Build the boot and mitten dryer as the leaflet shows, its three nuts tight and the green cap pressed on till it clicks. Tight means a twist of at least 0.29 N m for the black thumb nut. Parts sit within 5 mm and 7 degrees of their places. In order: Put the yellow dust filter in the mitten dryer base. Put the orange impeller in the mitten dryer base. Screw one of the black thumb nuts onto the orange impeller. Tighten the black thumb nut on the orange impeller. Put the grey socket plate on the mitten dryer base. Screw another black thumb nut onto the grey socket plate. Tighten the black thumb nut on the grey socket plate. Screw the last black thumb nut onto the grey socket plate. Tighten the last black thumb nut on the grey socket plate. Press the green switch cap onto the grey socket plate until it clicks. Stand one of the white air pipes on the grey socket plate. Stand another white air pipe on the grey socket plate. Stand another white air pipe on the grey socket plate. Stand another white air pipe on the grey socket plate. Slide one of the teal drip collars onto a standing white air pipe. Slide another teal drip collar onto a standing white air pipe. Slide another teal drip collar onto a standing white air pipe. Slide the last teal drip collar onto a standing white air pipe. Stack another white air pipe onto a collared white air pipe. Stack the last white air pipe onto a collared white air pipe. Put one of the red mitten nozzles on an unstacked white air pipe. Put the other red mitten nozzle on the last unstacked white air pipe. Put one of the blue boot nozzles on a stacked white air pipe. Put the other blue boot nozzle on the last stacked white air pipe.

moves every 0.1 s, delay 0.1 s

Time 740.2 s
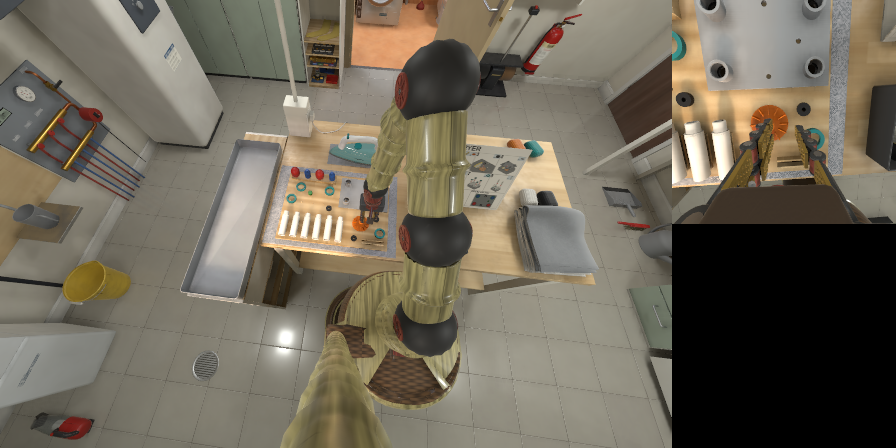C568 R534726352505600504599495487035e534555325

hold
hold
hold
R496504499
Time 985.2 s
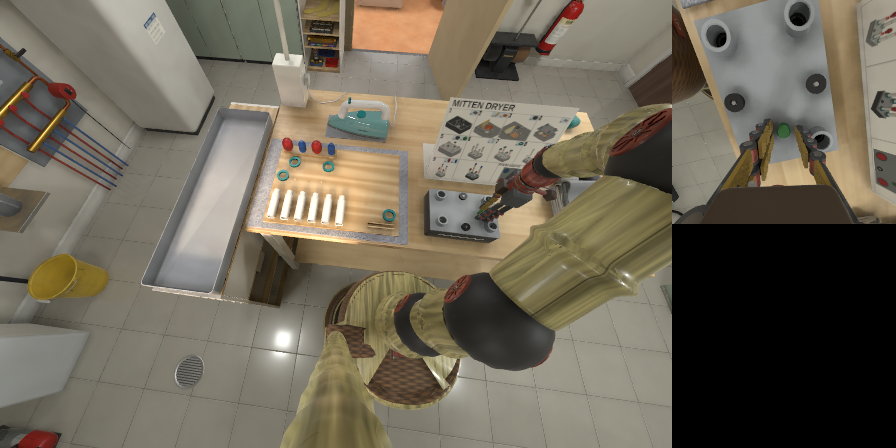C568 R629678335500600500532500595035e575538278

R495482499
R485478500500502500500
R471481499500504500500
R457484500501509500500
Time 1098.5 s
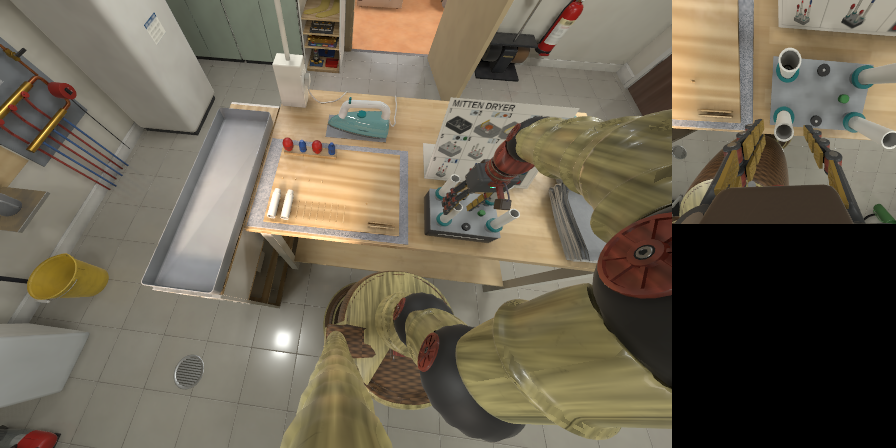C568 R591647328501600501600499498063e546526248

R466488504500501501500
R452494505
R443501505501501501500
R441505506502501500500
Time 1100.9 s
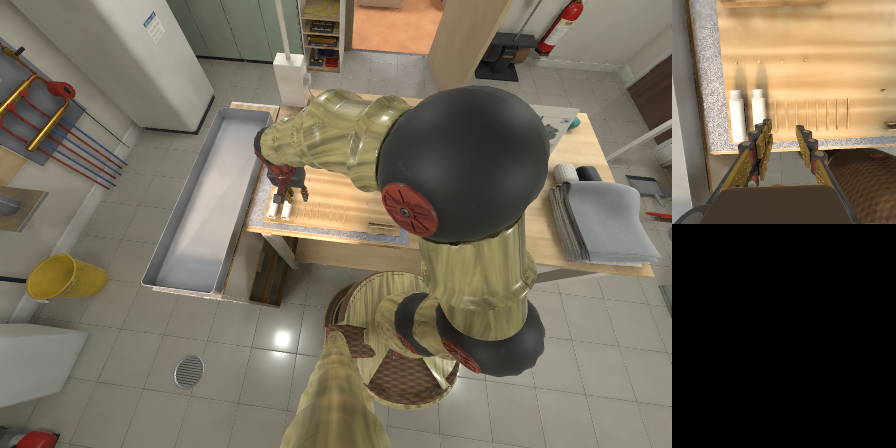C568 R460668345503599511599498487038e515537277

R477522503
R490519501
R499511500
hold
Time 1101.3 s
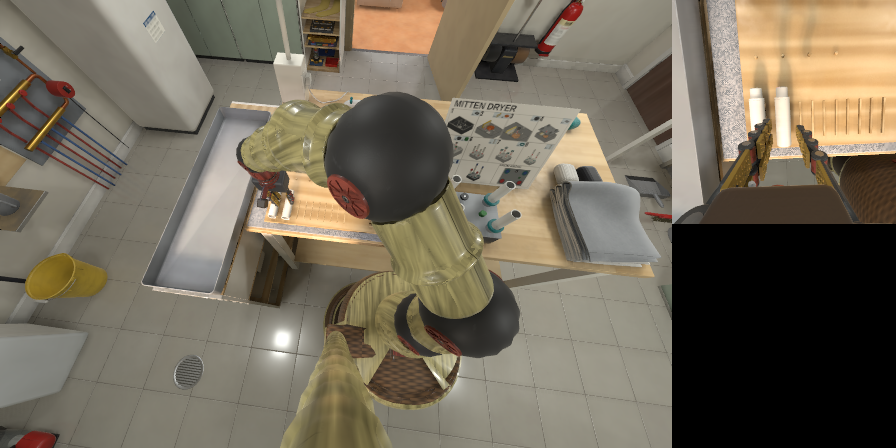C568 R451676347503599511599499487038e509541282

hold
hold
hold
R500507499
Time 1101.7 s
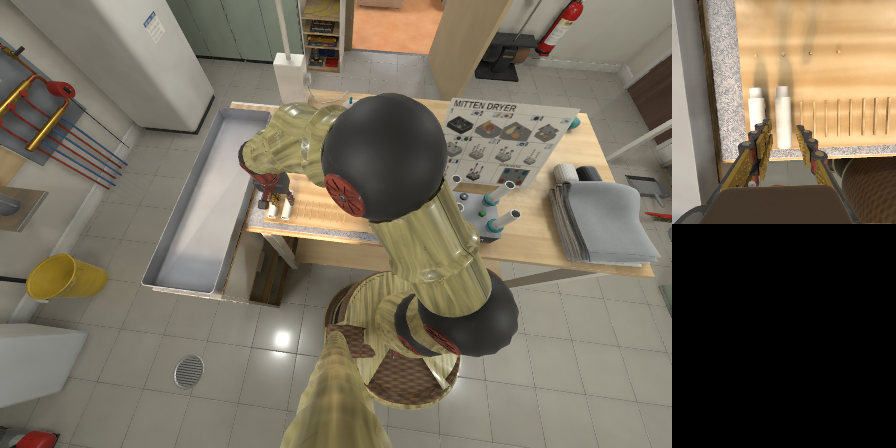C568 R451677347502599512599500488038e509541282

R499516500
R500522499
R500521499
R501519499
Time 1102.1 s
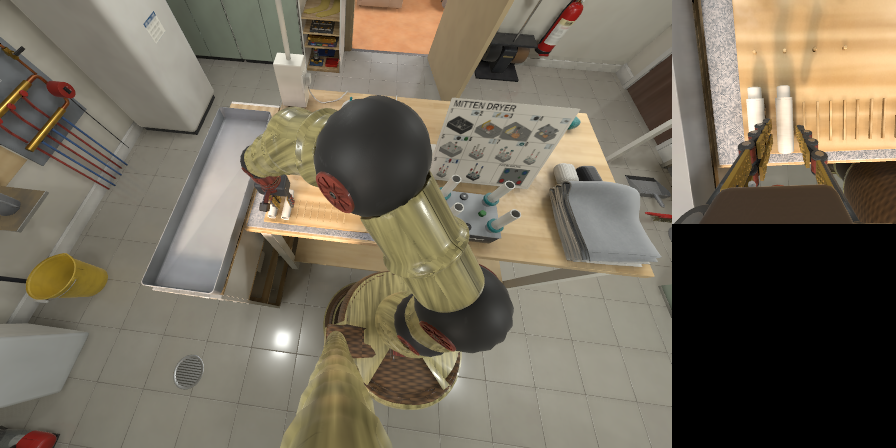C568 R451683347502599512599500488038e506544284

R501515499
R501509499
hold
hold
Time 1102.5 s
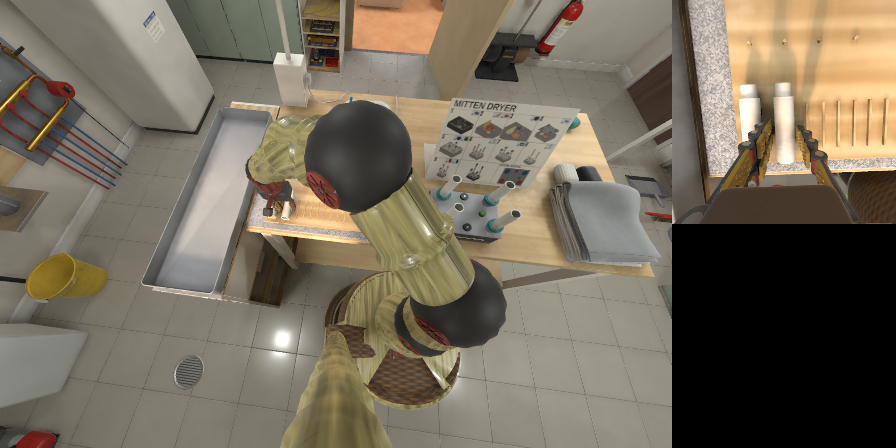C568 R451690347502599512599500488038e504547286

R501498499501500500462
R501498499
R501498499500500500500
hold
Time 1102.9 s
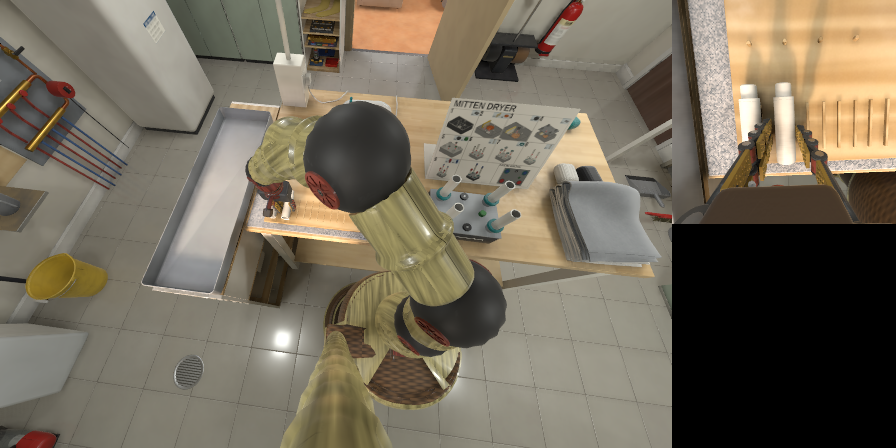C568 R451690347502599512599500487038e503547286

hold
hold
hold
hold
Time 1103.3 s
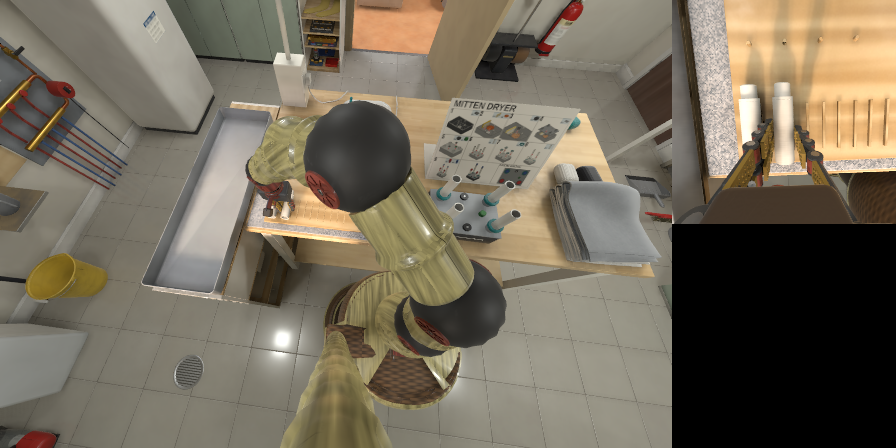C568 R451690347502599512599500487030e503547286

hold
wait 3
R502497498
hold
hold
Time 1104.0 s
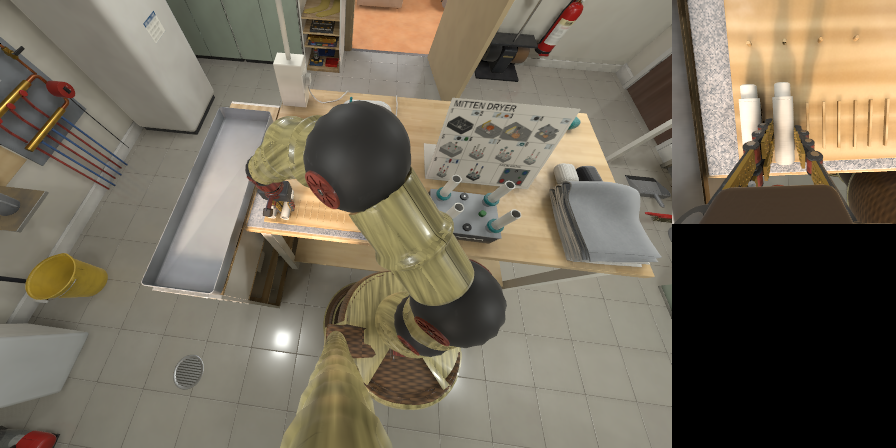C568 R451689347502599512599500487029e504547286

hold
hold
R500489499
R501478499
R505470499
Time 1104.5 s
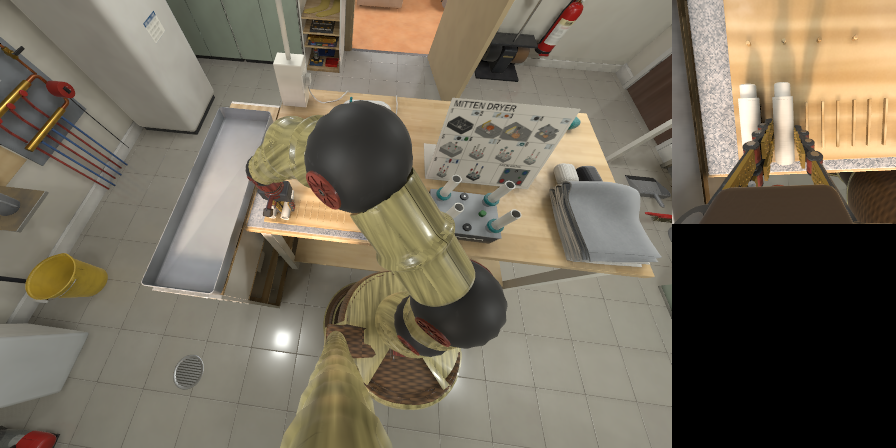C568 R451687347502599512599500487029e505545285

R512469499500499499500
R525467500499497497500
R538465500499495494500
R548467500498492491500
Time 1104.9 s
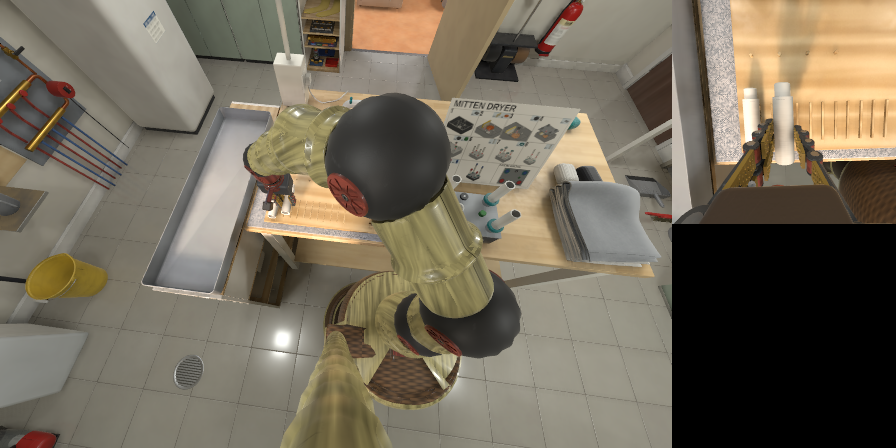C568 R457675347503599512600498490029e514538280

R552469499497489487500
R553471500496487485500
R553473500495487484500
R554474500494487484500
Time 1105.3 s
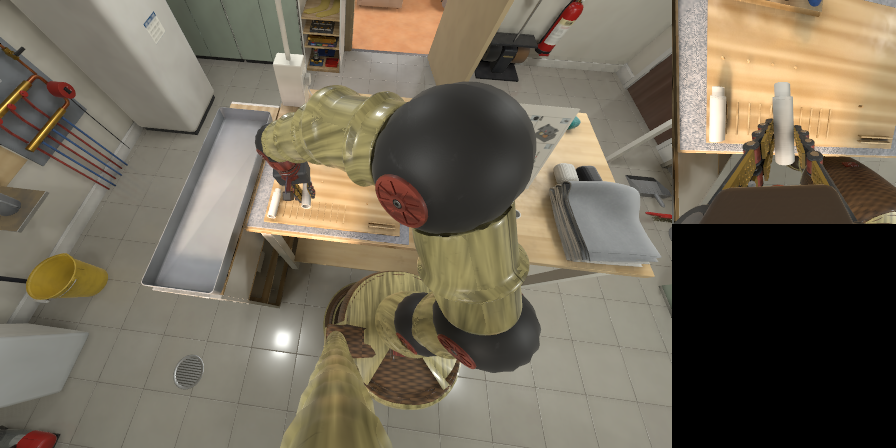C568 R477663347517598509598482506029e521534275

R555475500494487483500
R555475500493486484500
R554475500493487484500
R554475499492487484500
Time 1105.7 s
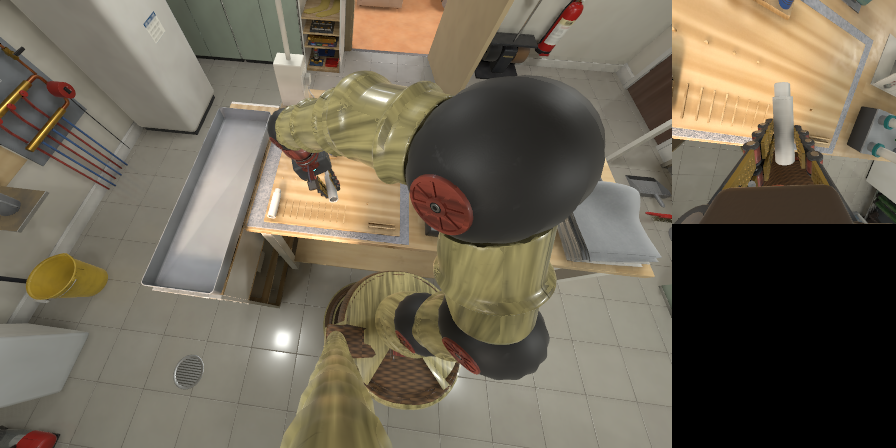C568 R498654347536593505590464526029e527531272

R554475499491488484500
R554475500490488485500
R555475500490488485500
R555475500490488485500
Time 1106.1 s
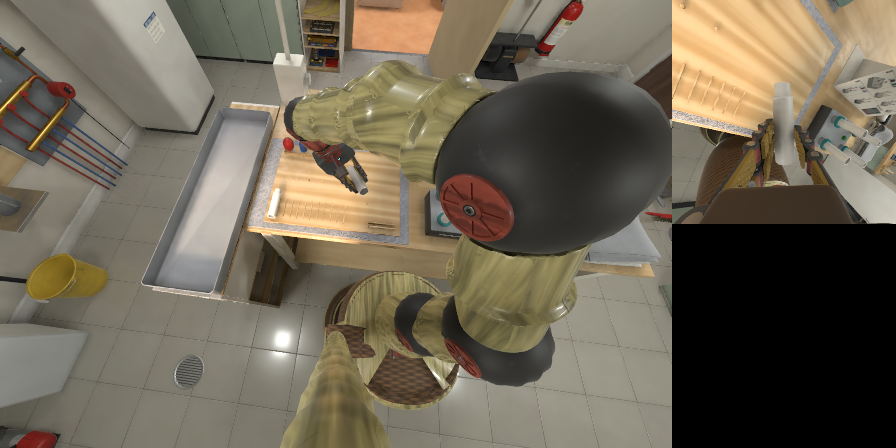C568 R519644347552585502575453546029e531529270

R555475499489489485500
R554475499488490485500
R555476500487490485500
R555477501487490485500
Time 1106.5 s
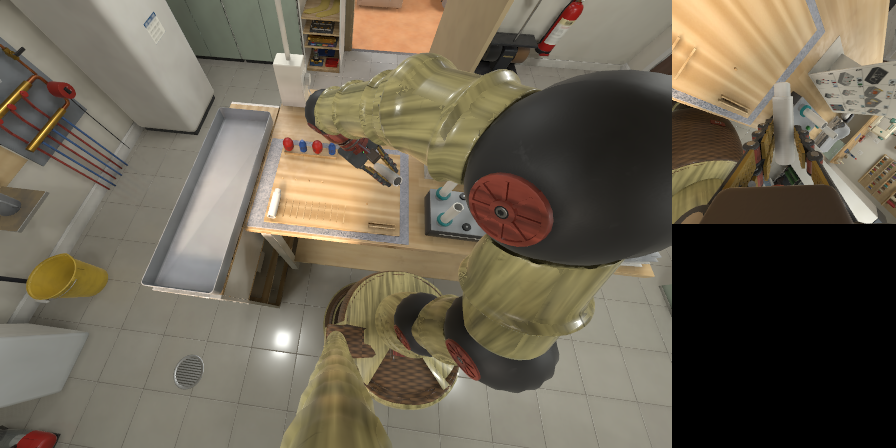C568 R538636347565576499560449562029e534528269

R556479500487491485500
R556480499487491486500
R557482499486492486500
R557484500485493486500
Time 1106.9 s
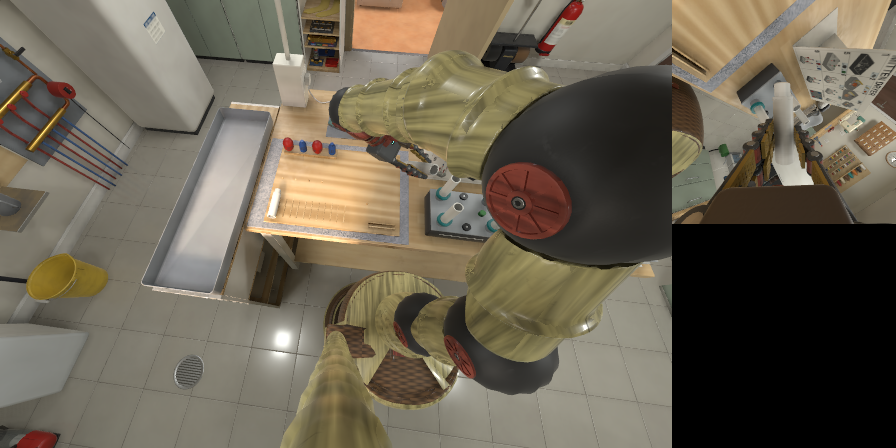C568 R563627348580560495540454579029e538528269

R557486500484493486500
R557488501484493487500
R558490500484494487500
R559493499484495487500
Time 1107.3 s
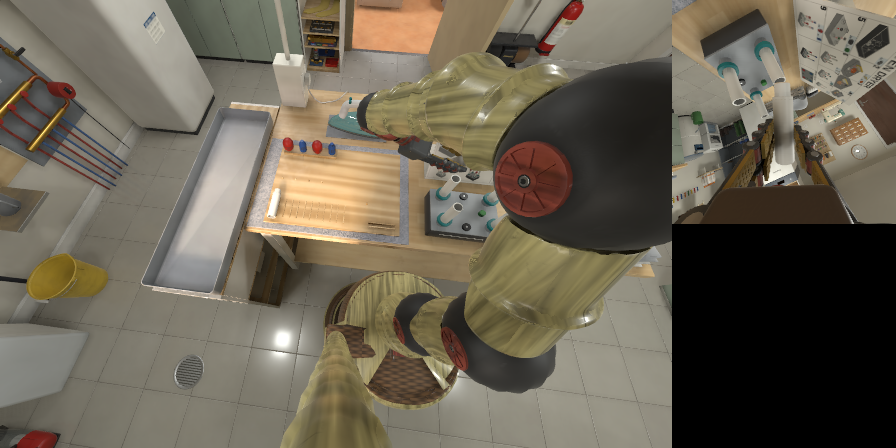C568 R585622348589544491525467591029e540529273

R558495500484496487500
R558497500484496487500
R558499500483496488500
R559502499485497489500
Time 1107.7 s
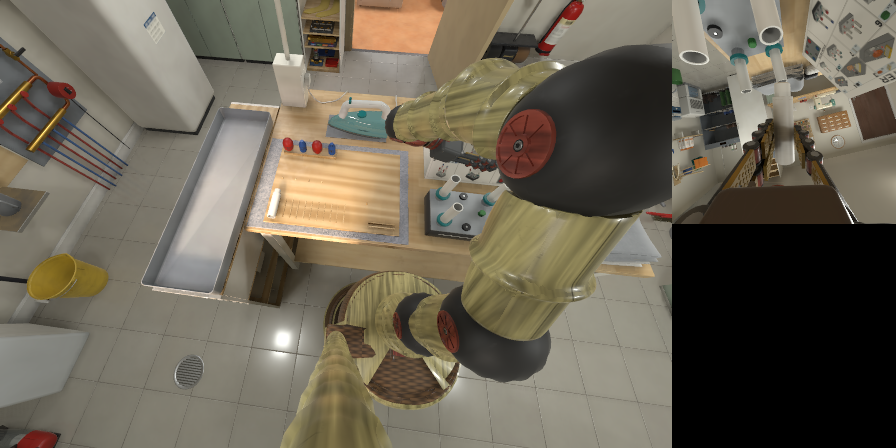C568 R608621348596526488517485597029e545532281

R558506500487498491500
R550511500491499493500
R539515500495499496500
R523517499
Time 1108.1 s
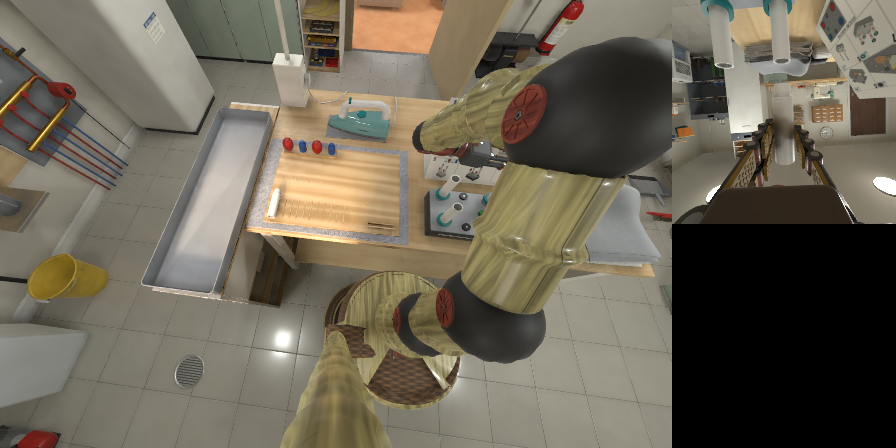C568 R629624348598513486515499599029e552536290

R510517499
R502512499
hold
hold
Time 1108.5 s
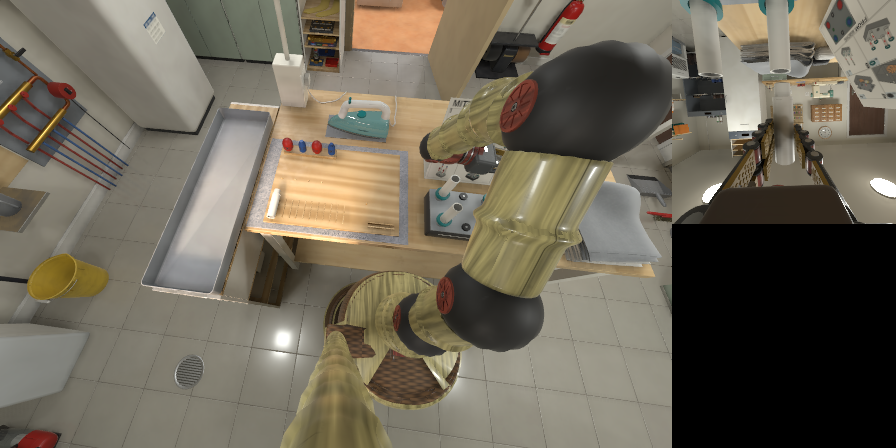C568 R633630348598512486514500599029e553539294

hold
hold
hold
R499499499
hold
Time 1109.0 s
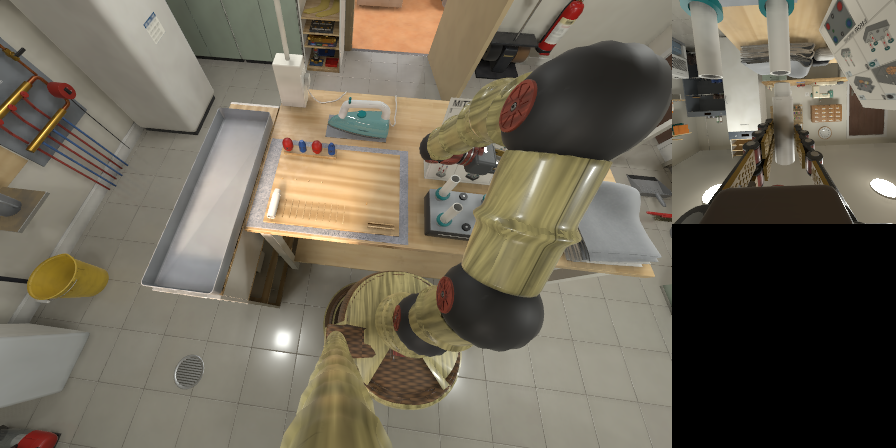C568 R633630348598512487514500599029e553539294

hold
hold
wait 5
R500504498
R500510497499500499500
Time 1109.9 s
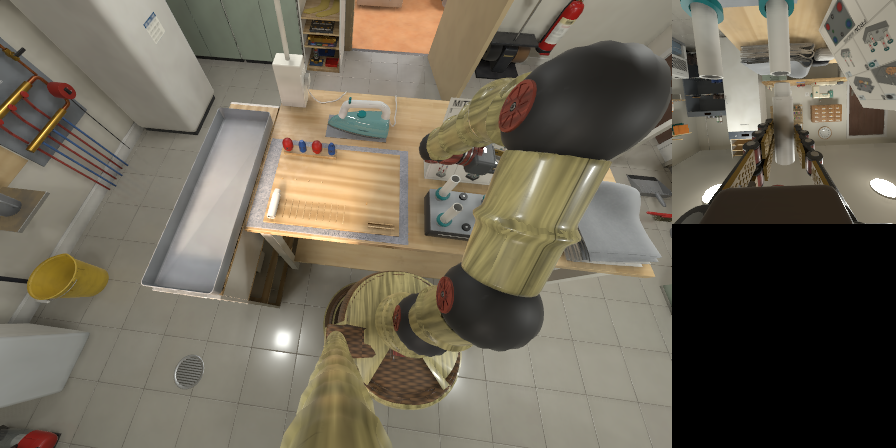C568 R633631348598512487514500599029e553539294

R501513498
R501513499
R500512499
R500511498
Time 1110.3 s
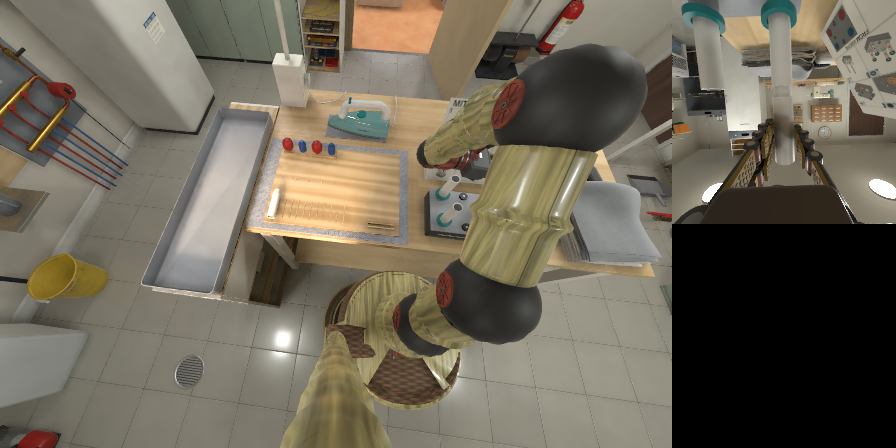C568 R633636348598511486514501599029e554541297

hold
R500501499
hold
hold
hold
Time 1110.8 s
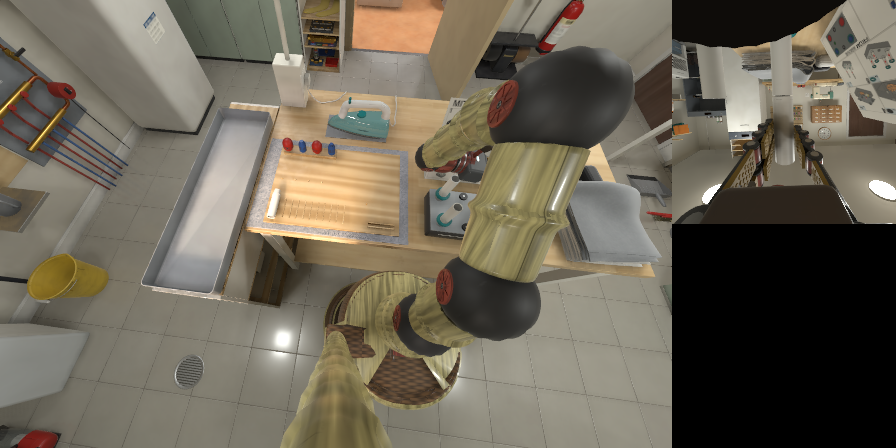C568 R633638347598511486514500599029e554543300

R500498499500500500515
hold
hold
hold
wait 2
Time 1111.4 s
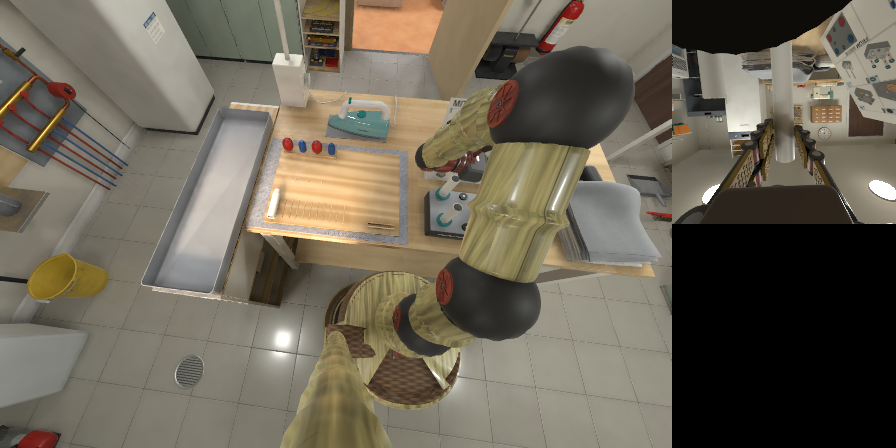C568 R633638348598511486514501599040e554543299

hold
hold
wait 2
R490496500
R478494502501500500494
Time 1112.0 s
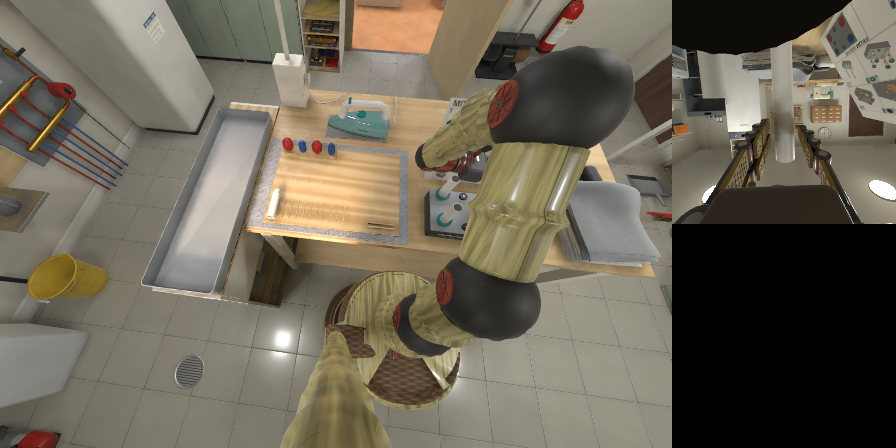C568 R633638348598511486514501599044e554543299

R465492503
R458493502502500501500
R450497501504501503500
R446502500508501506500
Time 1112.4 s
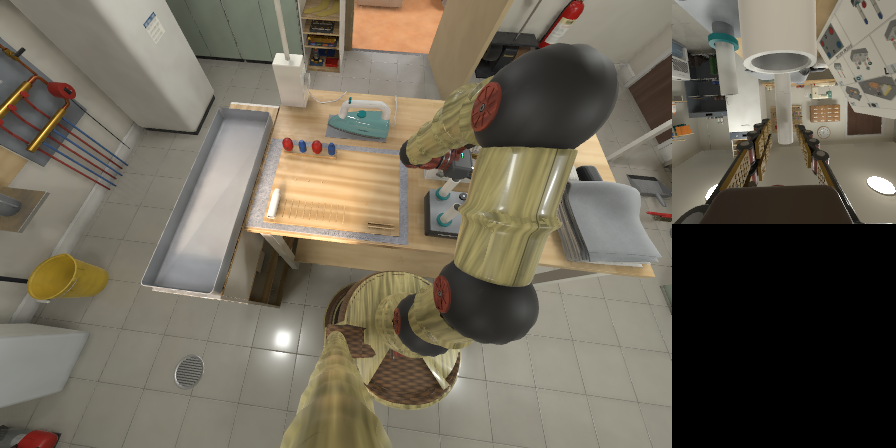C568 R619636349598512487513498599038e549541298

R444505500512501509500
R445507499515502511500
R446508498516503512500
R447509498517504512500
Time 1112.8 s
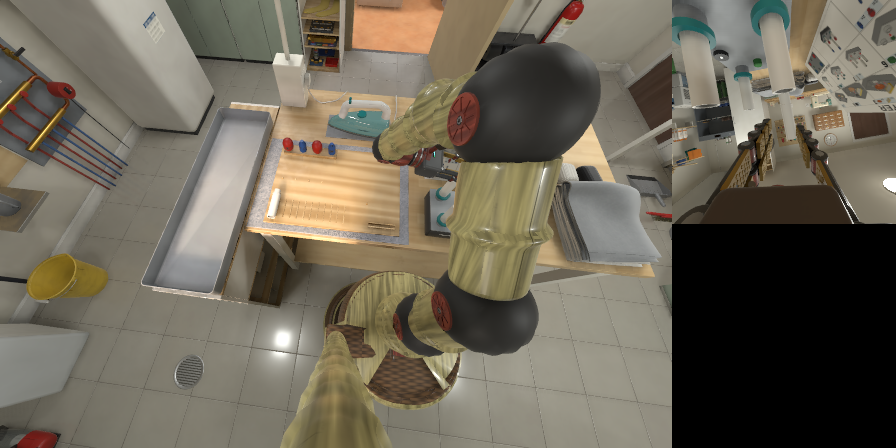C568 R594639350595528489516481597038e538538291

R448509498516504512500
R448509498516505513500
R448510498516506513500
R448509498516506513500
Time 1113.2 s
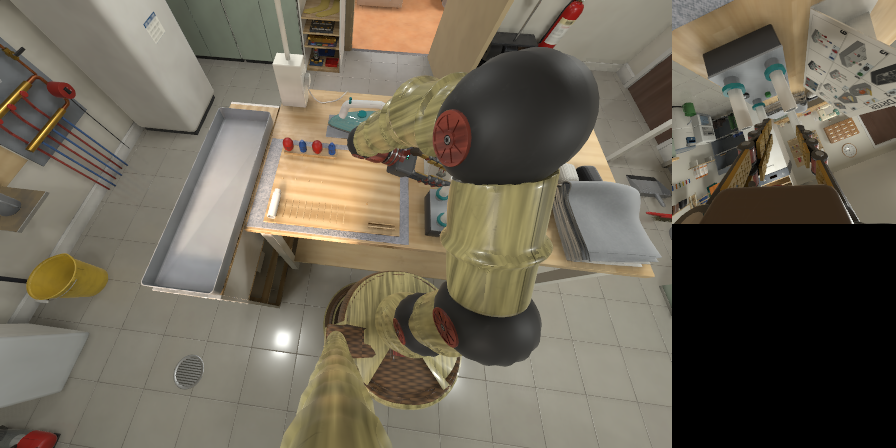C568 R572643349589545492526463589038e533536285

R447510498515506513500
R447509498515507514500
R447509499514508514500
R447509499514509514500
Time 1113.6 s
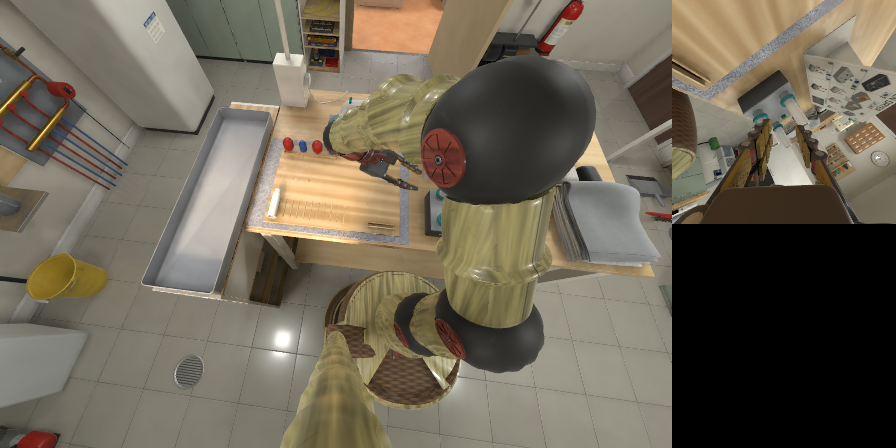C568 R554646349581559496539452579038e530535282

R447510499513509514500
R447509498513509514500
R447509498513510514500
R447508498512511515500
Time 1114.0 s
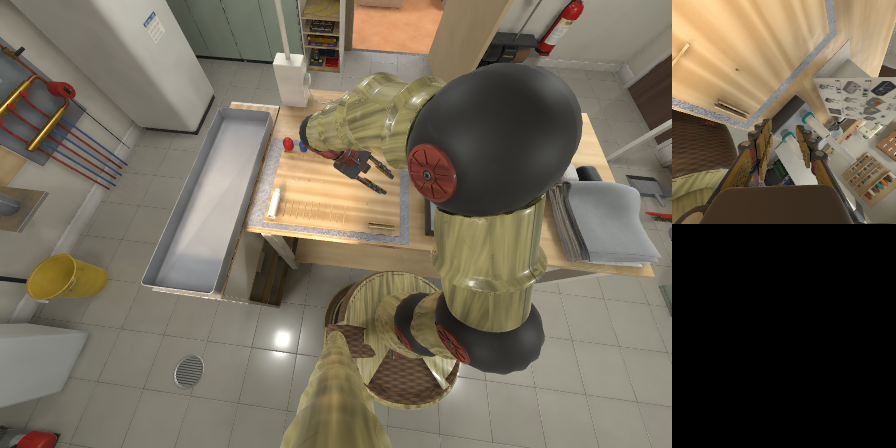C568 R529651349567574499558447562038e525534279

R447509498511511515500
R447509499511511515500
R447509499511511515500
R446508499510512515500
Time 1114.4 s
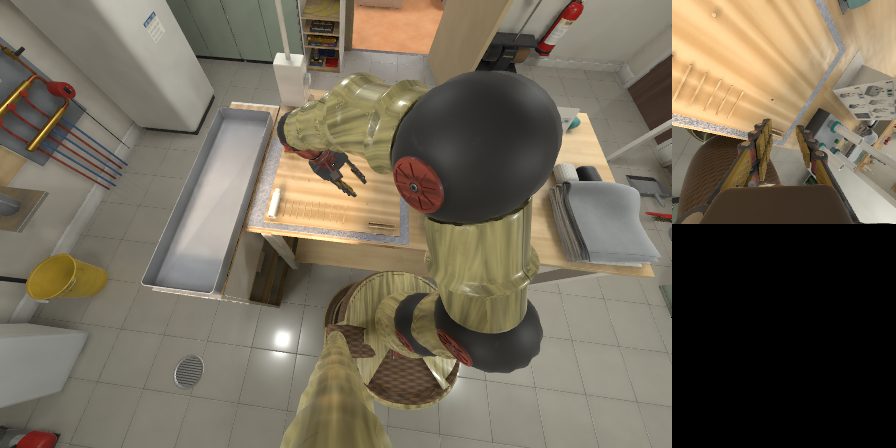C568 R511654349555584502574451546038e523534278

R446508498509512515500
R446509498508512515500
R447509498508513516500
R447508499507513516500
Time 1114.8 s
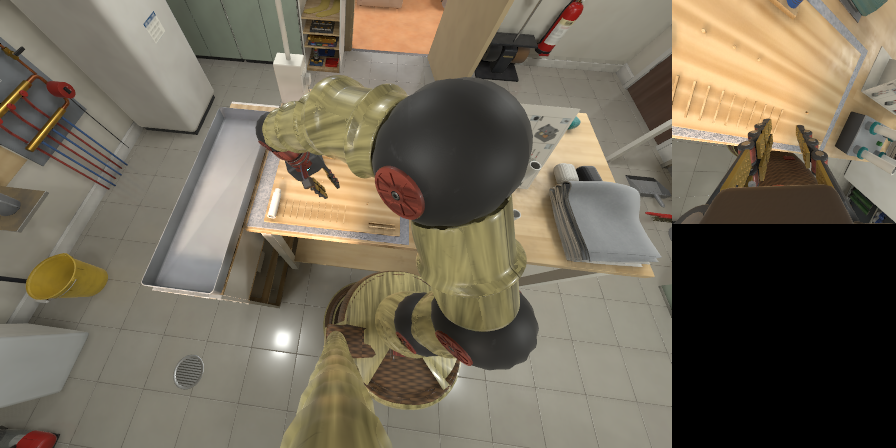C568 R486659349536593506590463524038e518536278

R447508499507513516500
R446509499506513516500
R446511498505514516500
R446511498504514516500
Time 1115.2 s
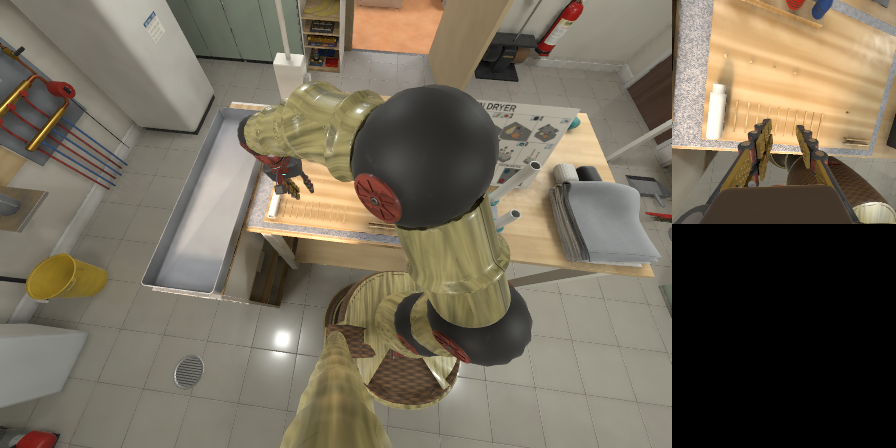C568 R464663349518598509598481505038e514538279

R446513498504512515500
R447515499503510513500
R453518498502507509500
R463520499501505506500
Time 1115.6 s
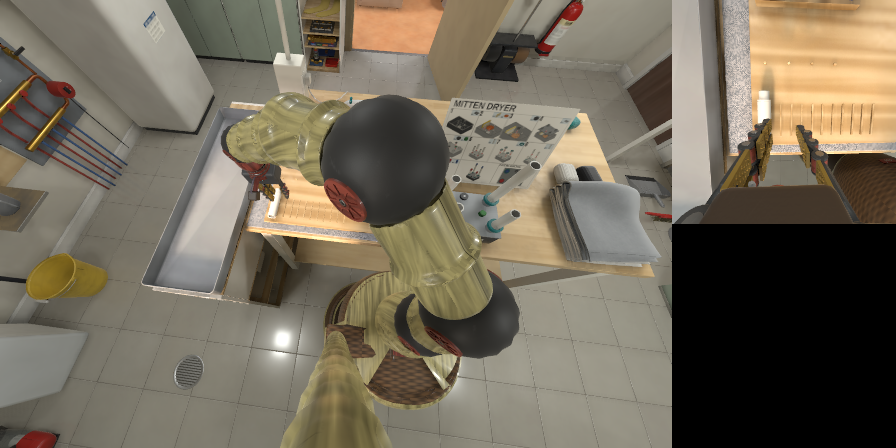C568 R444669349504599512599497490038e506542282

R478520499
R491518499
R499510499
R501503499
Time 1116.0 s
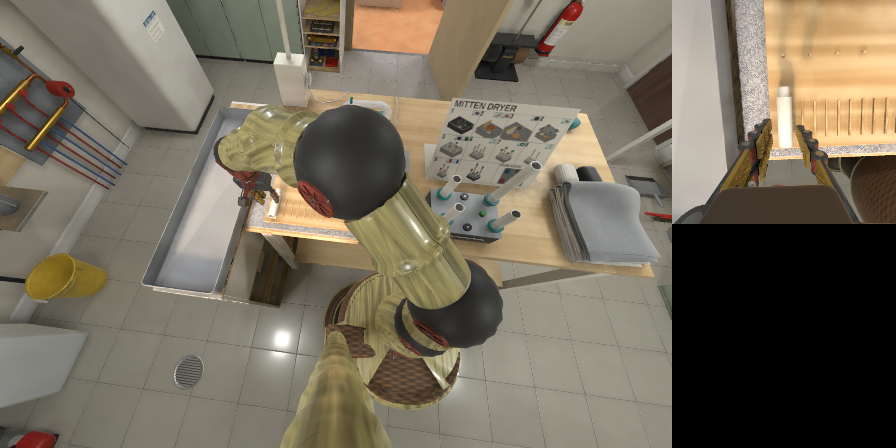C568 R438676348503599512599499488038e502546284

hold
hold
R501508499
R502516498
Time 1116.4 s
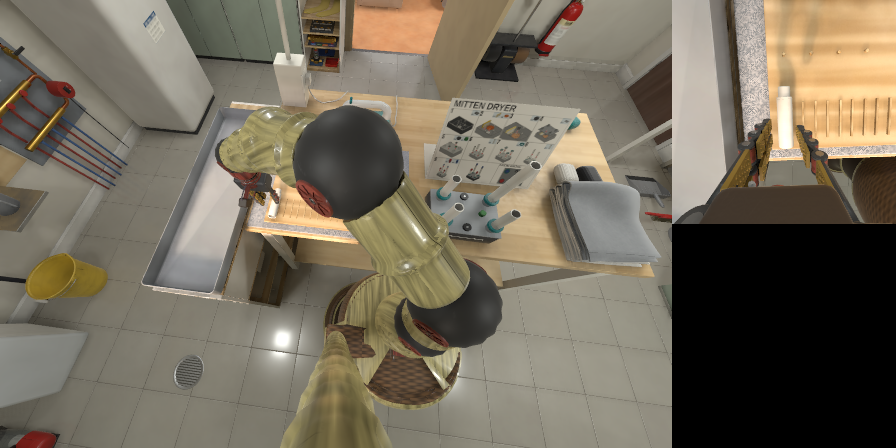C568 R437678349502599512599500488038e501546285

R502522498
R501521499
R501519499
R501516499
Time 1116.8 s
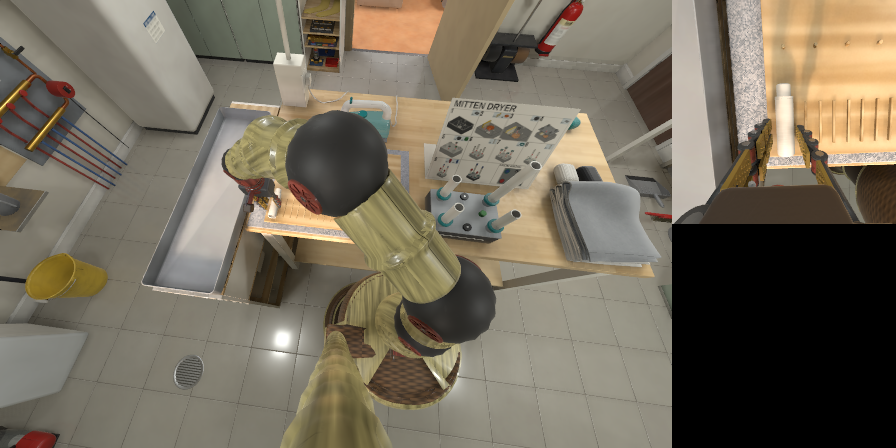C568 R438686348502599512599499488038e499549286

R501509499
hold
hold
R501497498500500501462
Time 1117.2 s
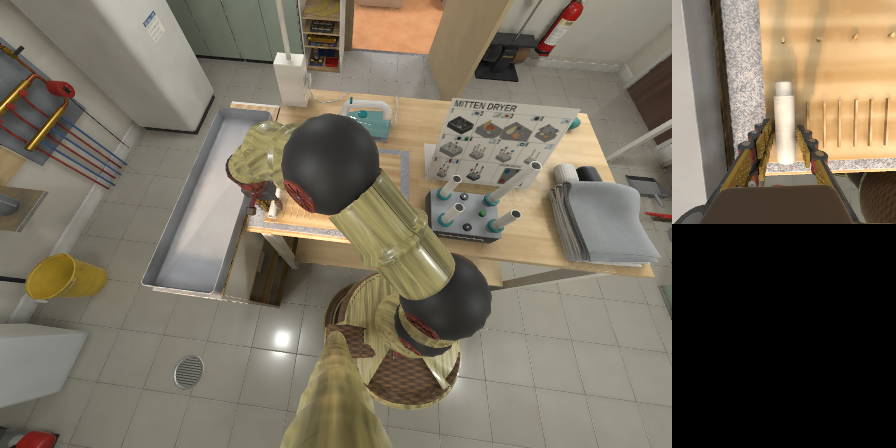C568 R438690348502599512599500488038e497551288

hold
R501498499
hold
hold
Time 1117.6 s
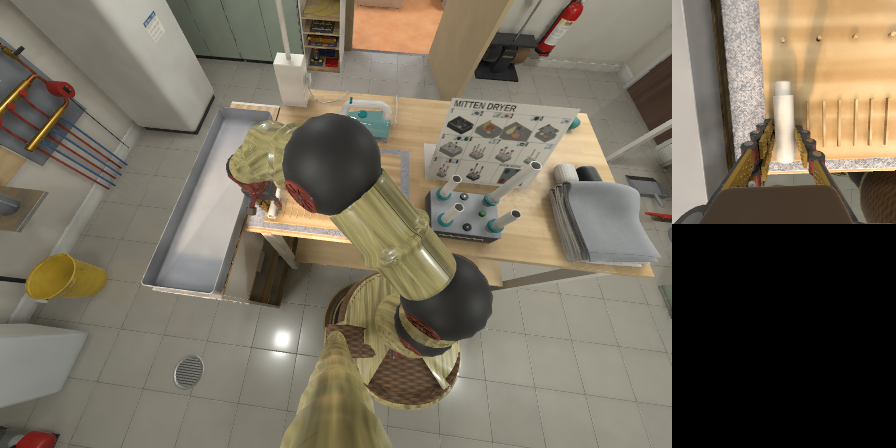C568 R438690348501599512599500488030e497551288

hold
hold
hold
hold
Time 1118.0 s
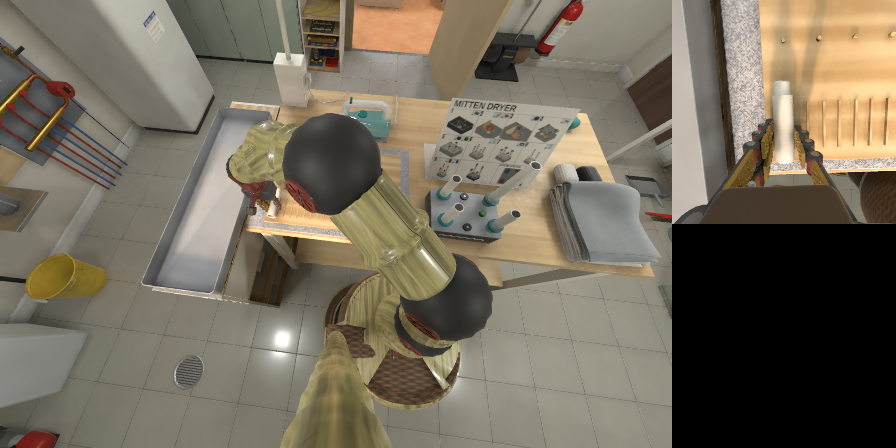C568 R438690348501599512599500488029e497551288

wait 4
R502497499
hold
hold
Re492500505
hold
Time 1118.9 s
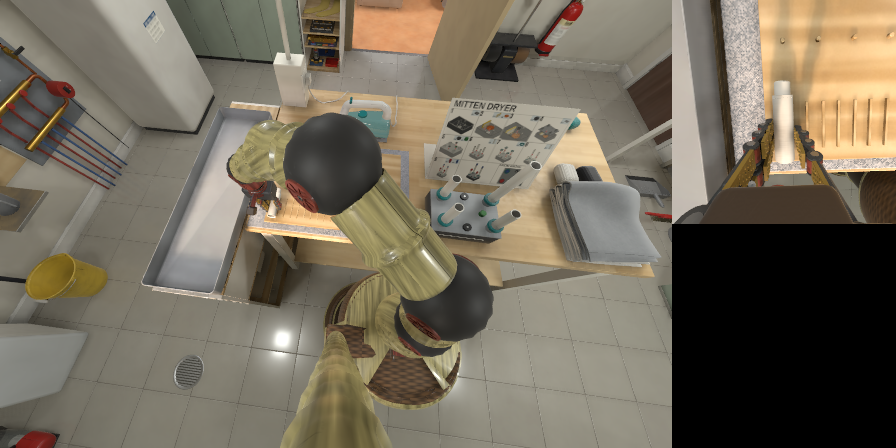C568 R438689348501599512599500488029e497551288

R500494499
R501485499
R503475499
R507470499500499499500
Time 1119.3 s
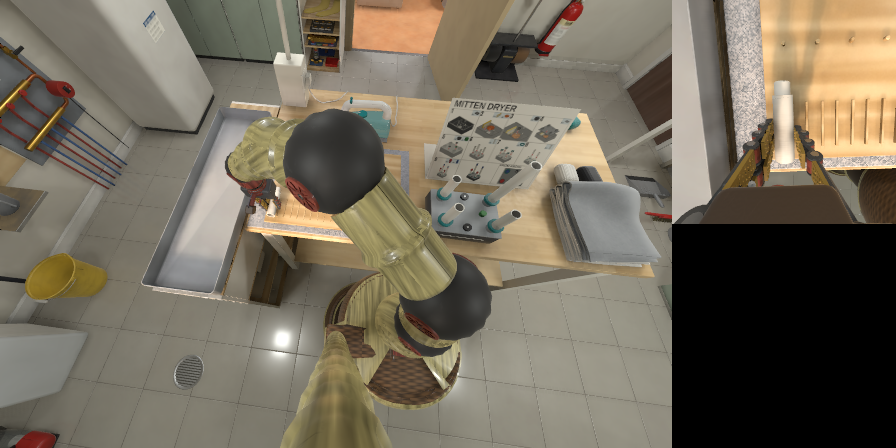C568 R438685348501599512599500488029e499548286

R517470499500498497500
R531469500499495494500
R542470501498492491500
R547473501497489487500
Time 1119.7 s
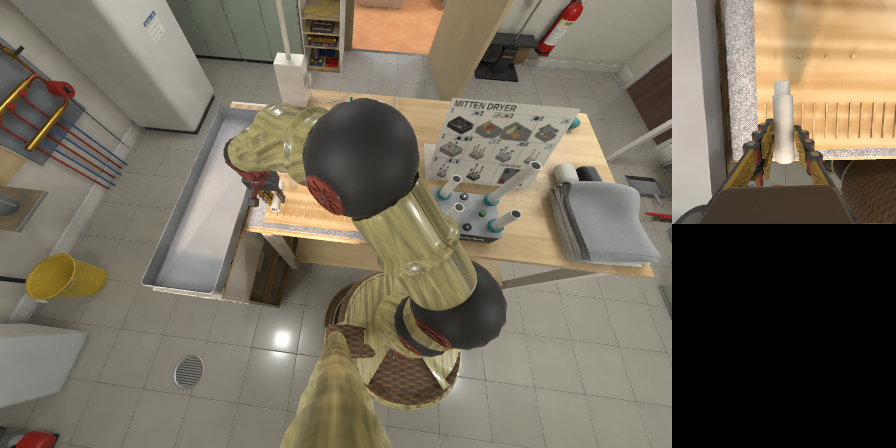C568 R449673349507599511600494495029e507542283

R547478501496487485500
R545481501495487484500
R545481501495487484500
R546481501494487484500
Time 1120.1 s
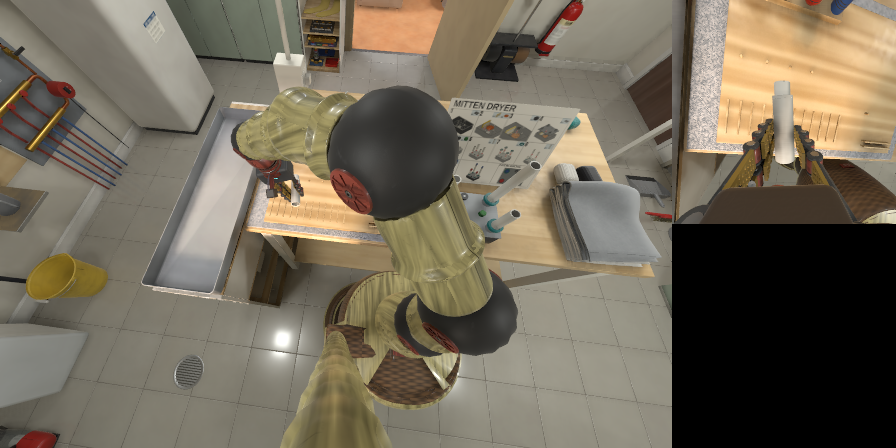C568 R464666349522597508597477511029e510540282

R547482501494487485500
R547483501493487485500
R546483501492487485500
R545483501491487485500
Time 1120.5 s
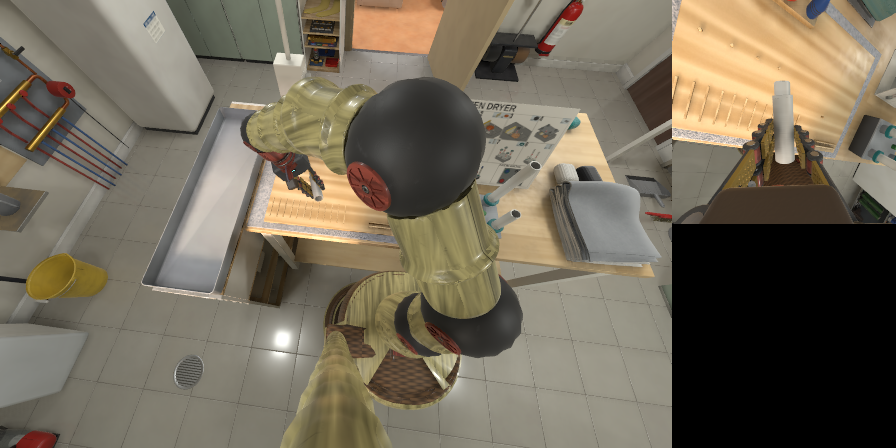C568 R485659350541591505585460533029e514537281

R546483501491488485500
R547483500491488485500
R546483500490489485500
R546482501489489485500
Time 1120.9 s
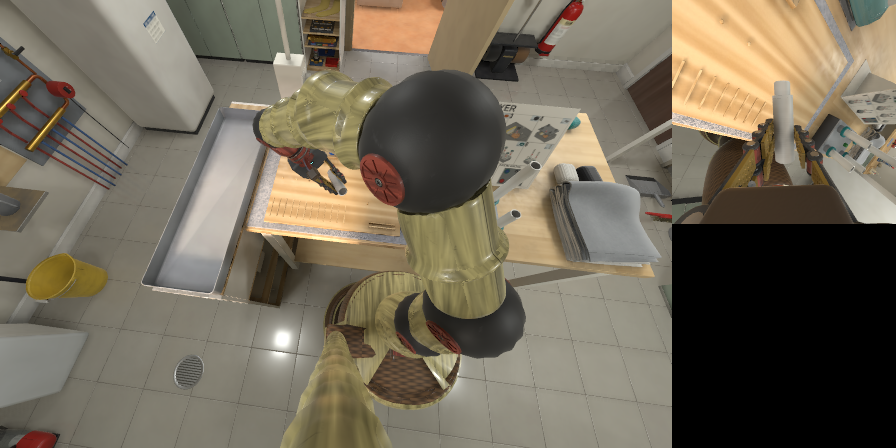C568 R500653350555583502572451550029e517536281

R546483501488490485500
R546483501488490486500
R546483501488490486500
R546482501487491486500
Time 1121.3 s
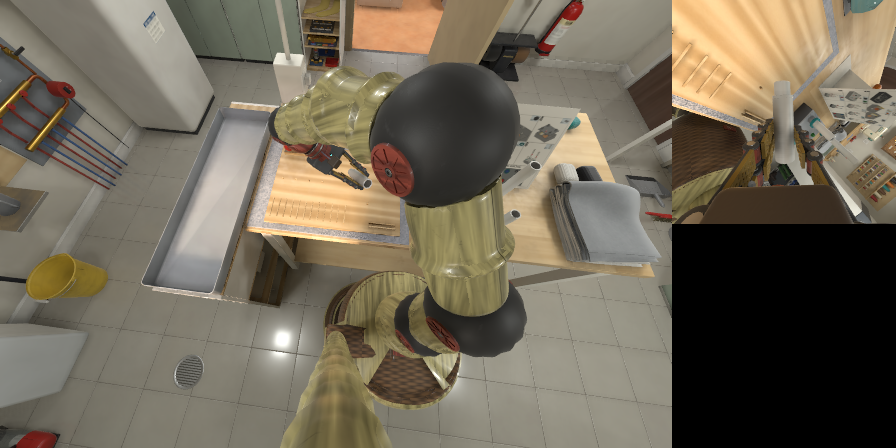C568 R521646351571570497552449569029e520536283

R546482500486491486500
R545482501486492486500
R546482501486492486500
R546483501486493487500
